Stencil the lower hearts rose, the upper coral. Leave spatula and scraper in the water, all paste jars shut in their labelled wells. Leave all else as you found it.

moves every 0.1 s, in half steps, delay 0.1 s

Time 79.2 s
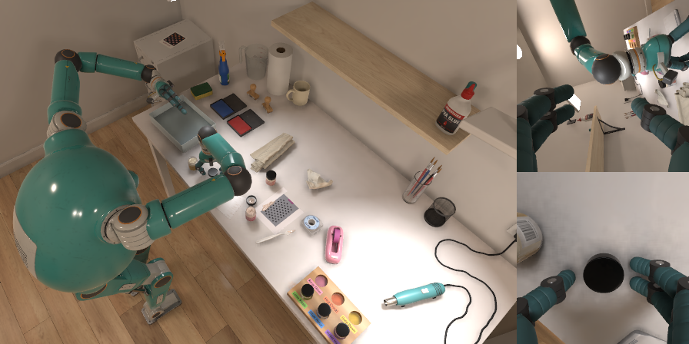C556 R459824468500600500599500516056t500463645i512535646m488536646e490743404 L430763503564500423527594522060t500539645i512462647m488462646e325737532

Rt500504500i500495500m500495500
Rt500504500i500495500m500495500
Rt500504500m500495500
Rt500504500i500496500m500495500
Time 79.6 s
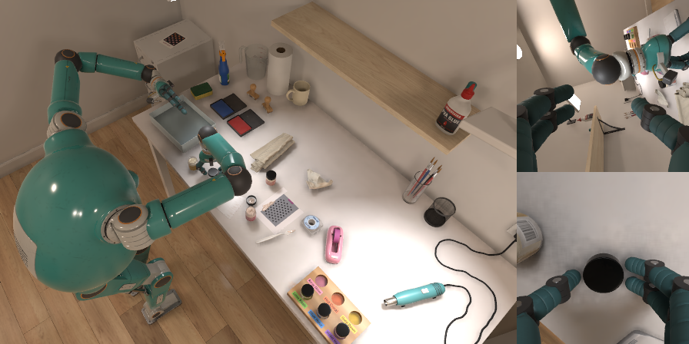C556 R459824468500600500599500516045t500469645i512530646m488531646e490743404 L430763503564500423527594522060t500539645i512462647m488462646e325737532

Rt500504500i500496500m500495500
Rt500504500i500496500m500495500
Rt500499500i500501500m500495500
Rt500505499i500496499m500496499
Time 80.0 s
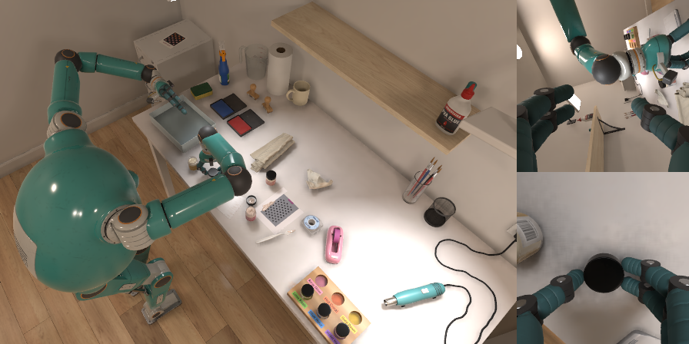C556 R459824468500600500599500516037t500472645i512527647m488526647e490743403 L430763503564500423527594522060t500539645i512462647m488462646e325737532

Rt500518494i500486496m500487496
Rt500530488i500478493m500479493
R500496500t500531486i500476492m500476491
R500474500t500531486i500474491m500475491
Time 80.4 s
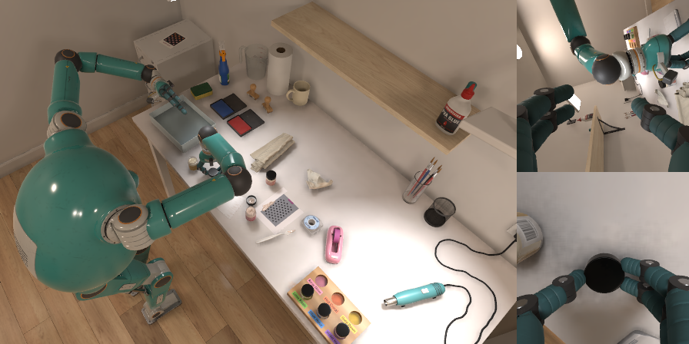C556 R459824468500600499599500516034t500475645i512526646m488525646e490743403 L430763503564500423527594522060t500539645i512462647m488462646e325737532

R497448501
R490420500e499450497
R477404501e496440499
R443422505e485450514
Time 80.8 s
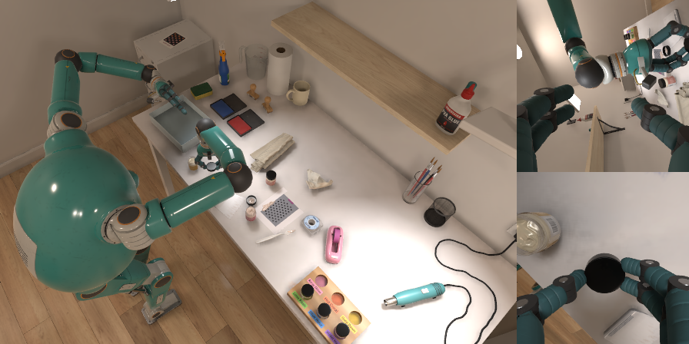C556 R458811468500600500599500516033t500475644i512526646m488525646e490737403 L430763503564500423527594522060t500539645i512462647m488462646e325737532

R416456506500500500500
R421480506
R442488504
R470494501
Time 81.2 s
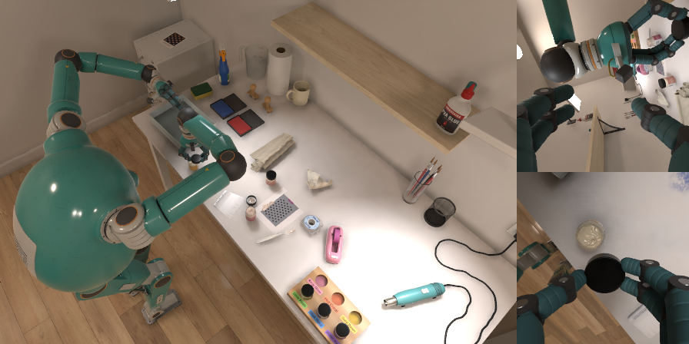C556 R442802469500600500599500516033t500475644i512526646m488525646e486729408 L430763503564500423527594522060t500539645i512462647m488462646e325737532

R488498499
hold
hold
R498518513515500503500
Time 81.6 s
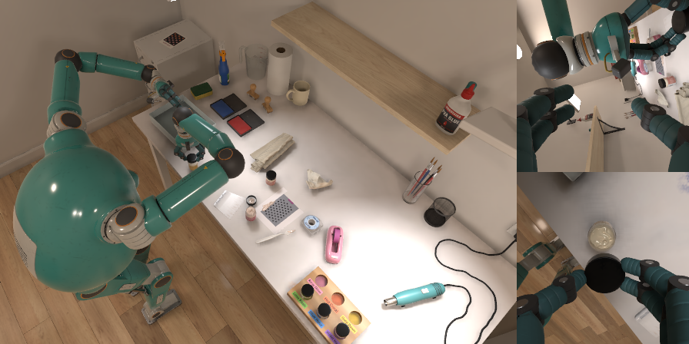C556 R439801469500600500599500516033t500475644i512526646m488525646e484729410 L430763503564500423527594522060t500539645i512462647m488462646e325737532

R496534524531500504500
R496538519528500505500
R495534514521500505500
R498526511
